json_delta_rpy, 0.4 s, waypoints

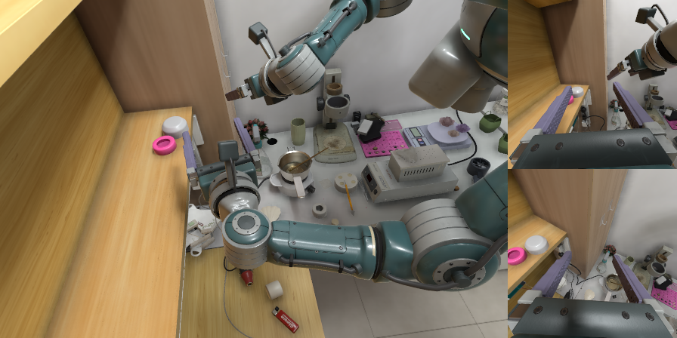R 493 -64 495, 63 -57 -53, -67 -75 0, 80. L 492 120 522, 56 -83 0, -83 -56 0, 80. Camera 250 494 852, 30 -64 -70, -94 -31 -12

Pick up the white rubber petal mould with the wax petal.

{"right": {"position": {"x": -0.3, "y": 0.1, "z": -99.5}}, "left": {"position": {"x": 0.1, "y": 0.2, "z": -99.5}}}
